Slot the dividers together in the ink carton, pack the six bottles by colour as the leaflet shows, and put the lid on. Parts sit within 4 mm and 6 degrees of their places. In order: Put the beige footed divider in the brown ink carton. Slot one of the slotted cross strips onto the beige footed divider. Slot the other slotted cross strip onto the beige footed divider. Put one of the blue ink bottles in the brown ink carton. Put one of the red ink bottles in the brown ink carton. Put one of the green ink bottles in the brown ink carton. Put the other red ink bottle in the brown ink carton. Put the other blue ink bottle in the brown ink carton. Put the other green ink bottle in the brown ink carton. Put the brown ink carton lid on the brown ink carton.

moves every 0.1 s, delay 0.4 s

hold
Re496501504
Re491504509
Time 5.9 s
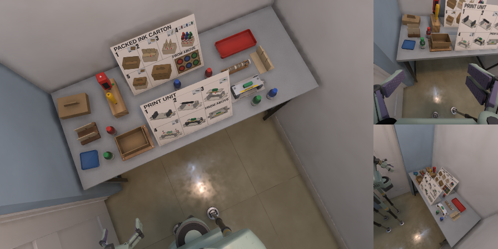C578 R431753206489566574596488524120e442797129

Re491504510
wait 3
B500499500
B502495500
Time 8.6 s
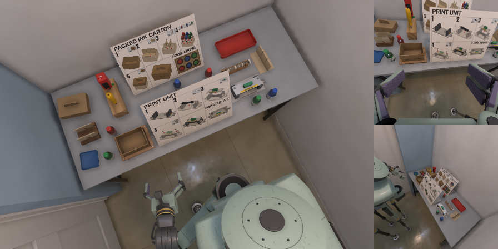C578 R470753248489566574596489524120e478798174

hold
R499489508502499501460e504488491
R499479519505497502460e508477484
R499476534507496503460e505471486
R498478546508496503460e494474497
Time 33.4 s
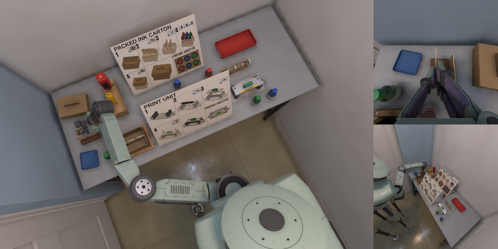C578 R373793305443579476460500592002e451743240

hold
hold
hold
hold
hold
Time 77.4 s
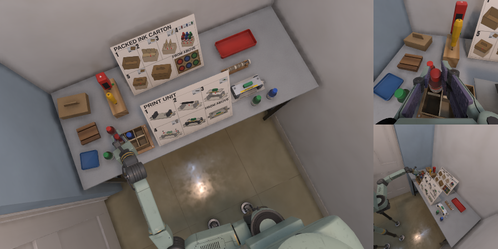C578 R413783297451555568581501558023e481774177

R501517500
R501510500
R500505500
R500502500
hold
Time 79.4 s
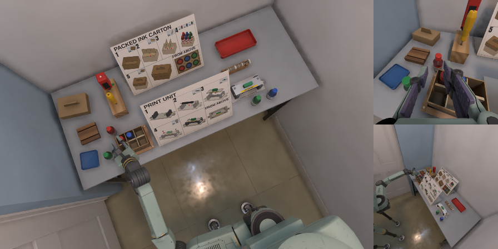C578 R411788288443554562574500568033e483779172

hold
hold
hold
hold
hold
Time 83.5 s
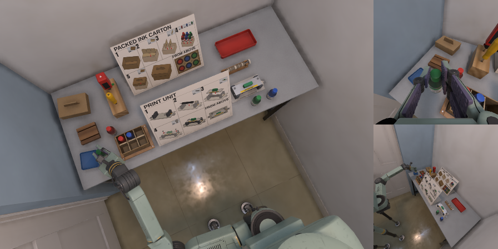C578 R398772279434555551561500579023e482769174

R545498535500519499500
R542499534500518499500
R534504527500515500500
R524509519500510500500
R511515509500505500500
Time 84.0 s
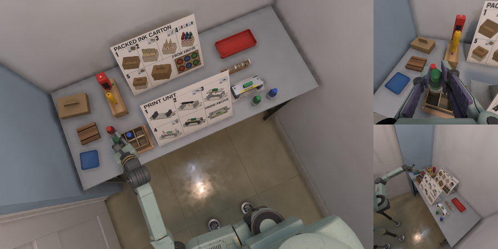C578 R419770293450554567581501559023e482769174

R504519503
R500519500
R500515500
R500512499
R500513499
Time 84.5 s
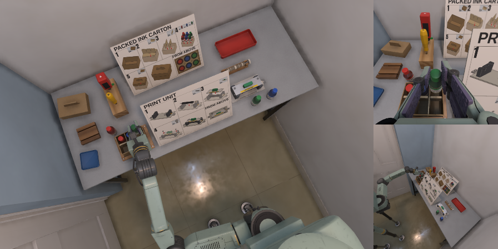C578 R434773305466555576592501540023e480772178

R500517499
R500522500
R500526500
R500525500
R500522500
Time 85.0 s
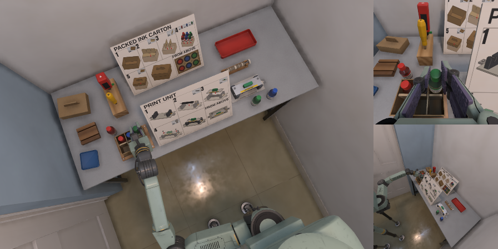C578 R434782305466555576592501540023e481778177

R500517500
R500510500
R500506499
R500503499
hold
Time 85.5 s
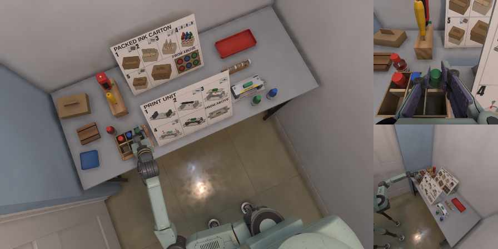C578 R434794306466555576592501540023e482785176

hold
R500500500500500500510
hold
hold
hold
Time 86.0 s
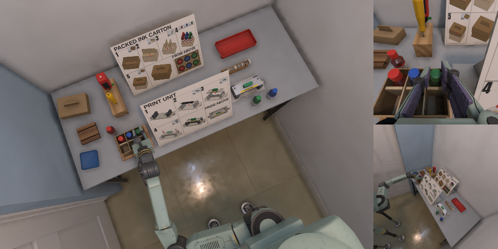C578 R434798305466555576592501540023e483787176

R501494499
R502483496
R498475494500497500500
R489473494501492501500
R477481497503487501519
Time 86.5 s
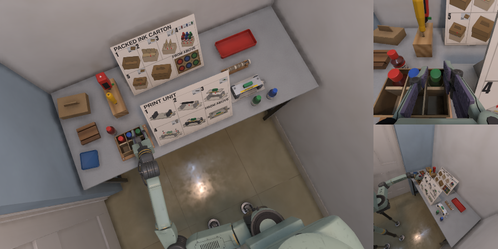C578 R434798305466555577592501540033e483787176

R465491500504485502500
R459499502503484502500
R460505503502483501500
R463507503500482500500
R467508503499483499500
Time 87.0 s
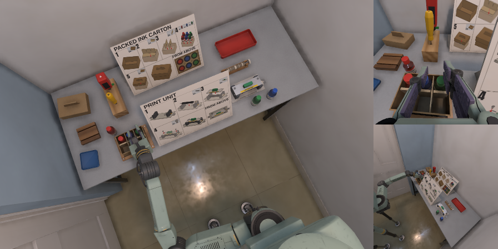C578 R430787303458553573587501549034e482781176

R473507503498485498500
R481506502498488498500
R488504501498492499500
hold
R499501500500499500500
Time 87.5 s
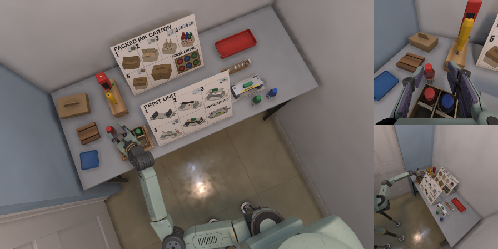C578 R410789305438552559569500573052e479781187

hold
hold
R495508504
R489516508500500500486
R489519508
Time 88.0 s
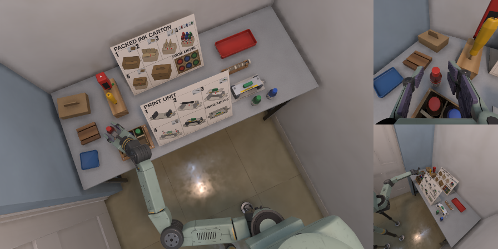C578 R404790305433554550560500580052e478780193

R492514506
R494510504
R495508504
R496506503
R498503502
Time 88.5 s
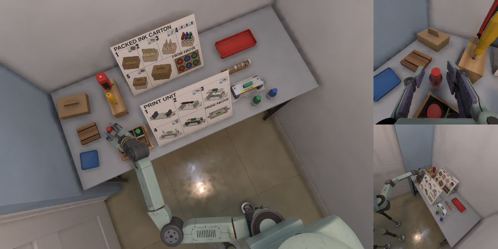C578 R401796308433554550559500580045e478782196

hold
R500501500
R500501500500500500462
hold
hold
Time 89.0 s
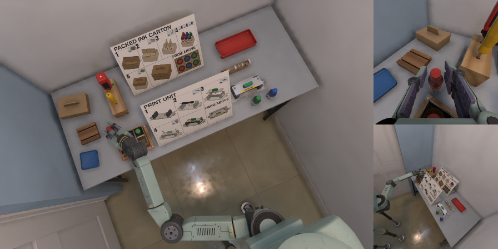C578 R398799309433554550560500580038e478783198

hold
hold
hold
R500498500e499494499
R500487500e498489501
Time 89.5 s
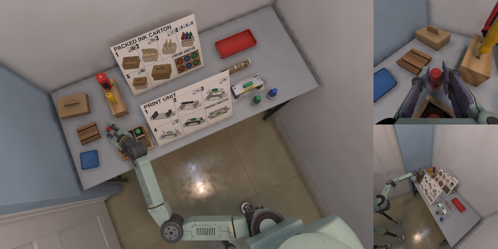C578 R398800309432554550560500580024e478784198

R500473500
R500458500
R500449500
R500451500
R500458500
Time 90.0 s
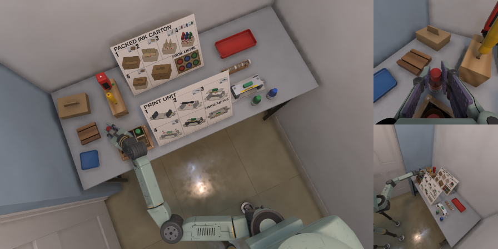C578 R398798309432554550559500580023e478782198

R500475500
hold
hold
hold
hold
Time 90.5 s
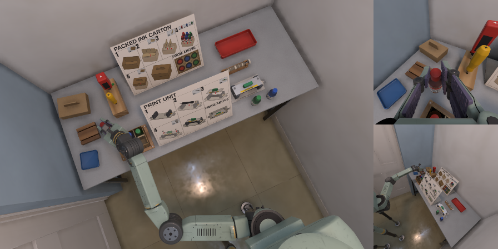C578 R398775309433555550560500580023e477769201

hold
R509498491500503500500
R518496482500507499500
R525494471498511498500
R529494464497514497500
R531496461498515498500
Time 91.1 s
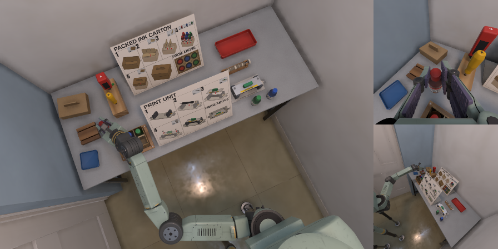C578 R398773309433554550560500580023e477768201

R530498462500514499500
R524504470502511501500
R517509480503508502500
R509516490502505501500
R503519497
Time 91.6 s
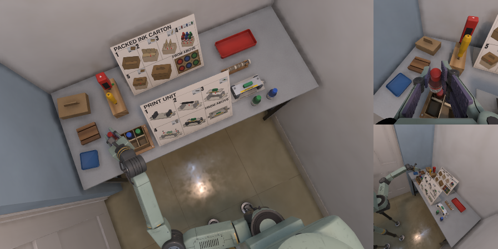C578 R411771295444557560574500568023e479771182

R500518500
R500515500
R500513499
R500514500
R500518500
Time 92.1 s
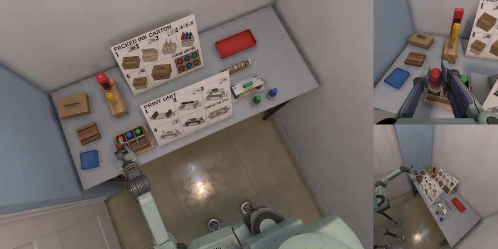C578 R419776285451554569581500558023e484780169

R500522500
R500525500
R501526500
R501522500
R500517500
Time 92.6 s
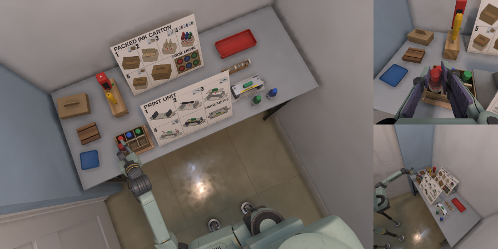C578 R418785285451554568581500558023e486786168

R499510499e502504498
R500506499e501501498
R500502500e500499499
hold
R500500500
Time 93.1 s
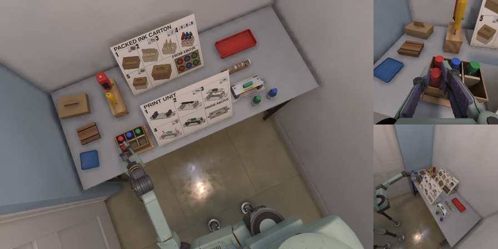C578 R419796285451554569581500558023e488793167

hold
R500500500500500500510
hold
hold
hold
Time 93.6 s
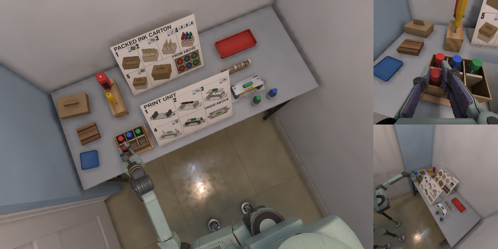C578 R418798285451554568581500558023e488793167

R500498499
R502487497
R507475496
R522470500500503500500
R538474506500505500519
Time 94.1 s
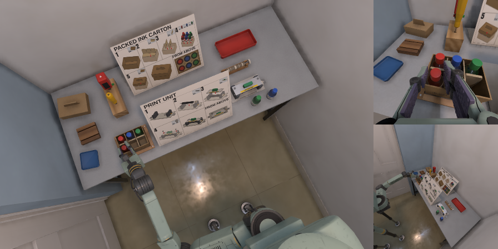C578 R418798285451554568581500558033e488793167

R549481511500506500500
R554488514500507500500
R554492516500507500500
R555494518500507500500
R555495519500507499500
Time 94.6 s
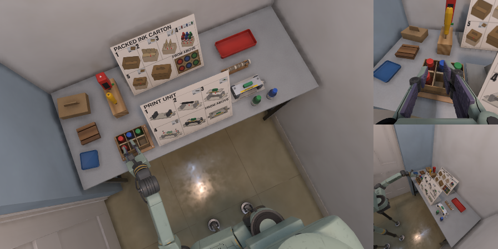C578 R430786286454554571584500554035e488788165

R554496519500507499500e495494507
R553497519500507500500
R553497520499507500500
R554497521499508499500
R554497521499508499500
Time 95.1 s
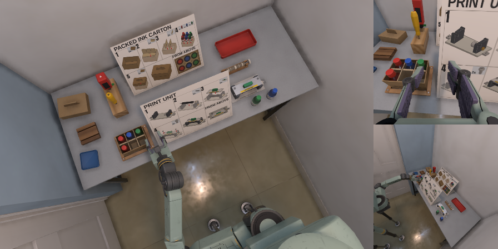C578 R459782294463554576590500544052e487787165

R553498521500507499500
R554499522500507500500
R554499523499507500500e488487534
R554499523499507500500e489485538
R552500523499507500500e491487541
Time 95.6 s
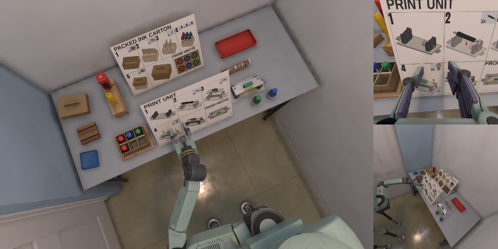C578 R487781304473555579595500532052e483783174

R552501523500507499500e495489545
R553502523500507499500
R552502522499507500500
R554502522499507500500
R552503522499506500500
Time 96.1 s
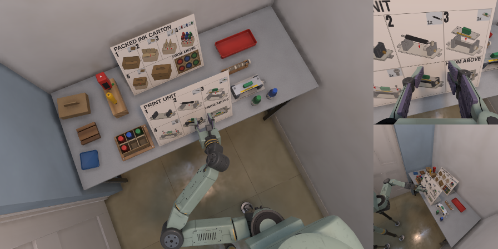C578 R515780316483556581598500520052e477777193

R552504522500506500500
R552505522500506500500
R553505521500506500500e517490551
R553506520500506499500
R554506520500506499500
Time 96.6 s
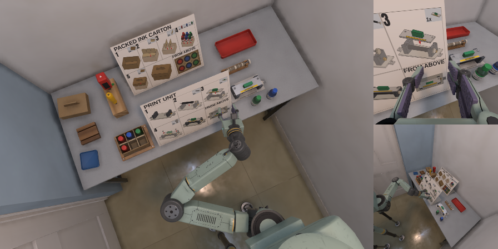C578 R542782328492557582600500509052e478771221

R553506520500506500500
R552508519499506500500
R553508519500506500500
R553509519500505500500
R552509518500505500500
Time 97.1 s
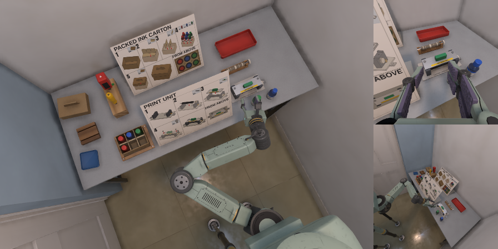C578 R570785339501558582600500499052e488767248

R544509515500504500500
R532506511
R517504506
R505501502
hold
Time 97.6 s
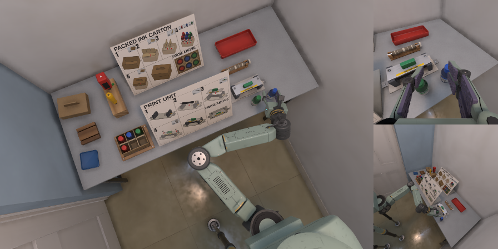C578 R598789349508558581599500490052e506766271

hold
hold
R502510505
R504518511500500500486
R504519512
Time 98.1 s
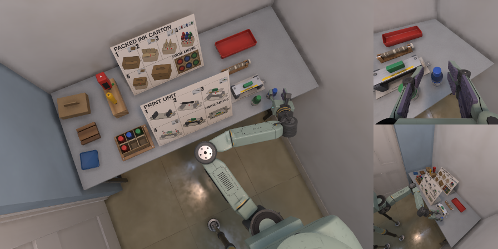C578 R604790351509558581599500489052e513766276

R502513509
R501510507
R501509506
R501506505
R500503503
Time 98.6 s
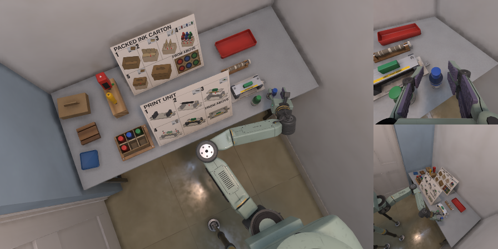C578 R605797355509558581599500489052e514770278

hold
R500501500
R500501500500500500462
hold
hold
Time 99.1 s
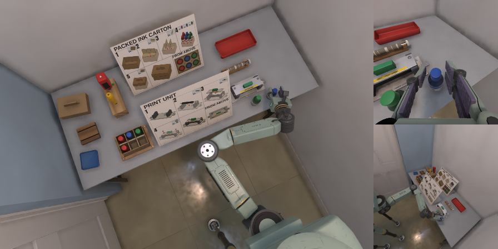C578 R606800357509558581599500489038e515772278

hold
hold
hold
R500498500
R500487500
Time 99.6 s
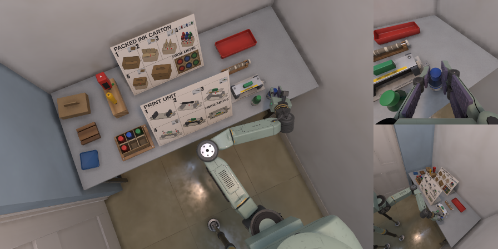C578 R606800357509558581599500489024e515772278

R500473500
R500458500
R500450500
R500450500
R501458500
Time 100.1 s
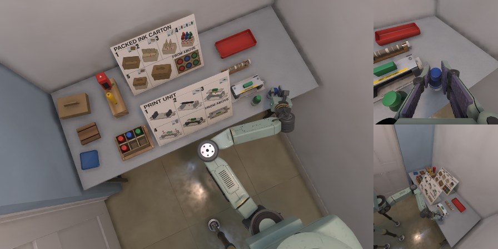C578 R606797357509558581599500489023e515771278

R500475500
Re499492498
hold
R500500500
R498499499
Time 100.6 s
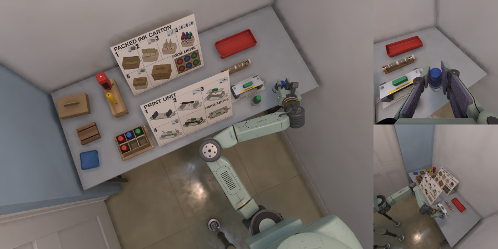C578 R606774357509558581599500489023e517759279

R488497494500497500500
R475495489500494500500
R462492483500492500500
R453491479499491500500
R449491477499491500500
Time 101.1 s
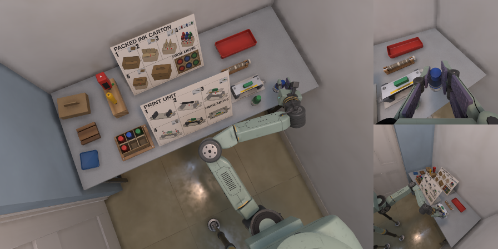C578 R605773357509558581599500489023e517757278

R448491476499491500500
R448491476499491500500
R450491476499491500500
R448491476499492500500
R449491476499493500500
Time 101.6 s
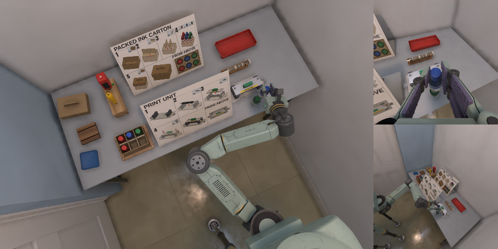C578 R583769347497559581600500504023e504756268

R448491475499493500500
R449492475499493500500
R450493475499493500500
R450493475499494500500
R448493474500494500500
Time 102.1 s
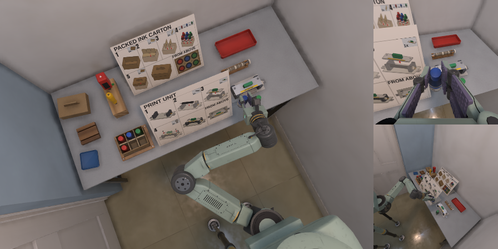C578 R556764334486560579598500518023e490757249

R449493475500494500500
R449494476499494500500
R450495476499495500500
R447496475500495500500
R448498476500495500500e498519462
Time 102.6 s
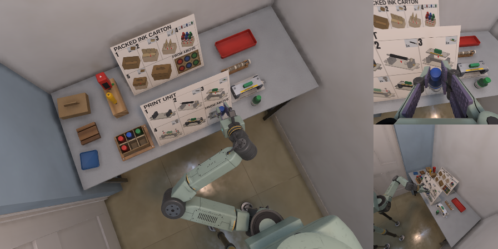C578 R529761321478560577596499529023e480762226

R447499477500494500500e501518466
R447500478500495500500e503517468
R448501480500495501500e504516472
R447503481500495501500
R446506483500495500500
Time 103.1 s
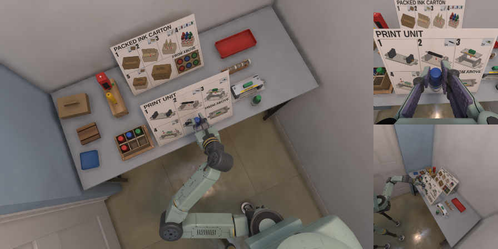C578 R502759308471561574593499537023e477771203

R445506484501495500500
R447507486501494501500
R446509487501494501500
R446511488501494501500
R445513489501494501500
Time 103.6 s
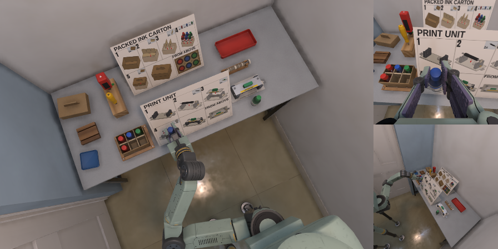C578 R473760298465561571589499545023e479780188

R446515490501494501500
R449516492502494501500
R459517494
R472517496501498501500
R486519498
